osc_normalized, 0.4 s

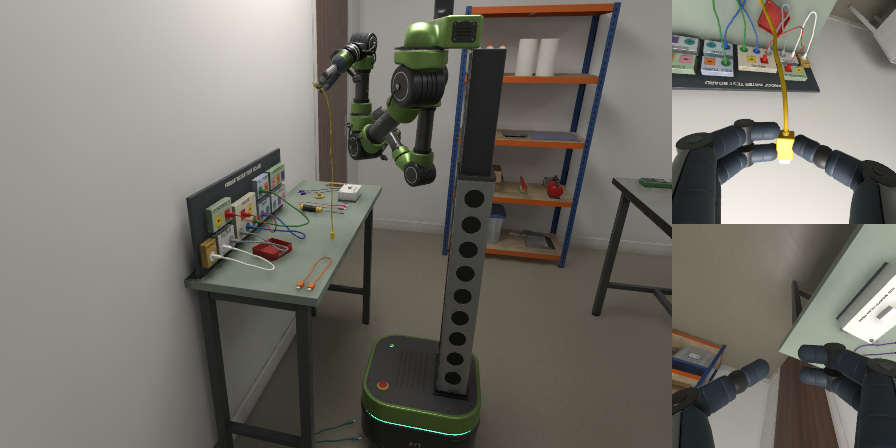R 251 -519 1052, 9 -28 -95, 85 52 -7, 26, tips 0 -22 130, 12 21 131, -12 21 131. L 415 116 1422, 62 35 -70, -23 94 26, 10, tips 0 15 129, 12 -12 130, -12 -12 130. Base. Camera -20 1548 1544, 23 -90 -37, -97 -25 0

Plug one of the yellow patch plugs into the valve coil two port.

[0.000, 0.000, 0.000, 0.000, 0.000, 0.000, 0.59, 0.000, 0.000, 0.000, 0.000, 0.000, 0.000, 0.000, 0.000, 0.000, 0.000, 0.000, 0.000, 0.000, 0.000, 0.000, 1.00, 0.000, 0.000, 0.000, 0.000, 0.000, 0.000, 0.000, 0.000, 0.000, 0.000, 0.000, 0.000]
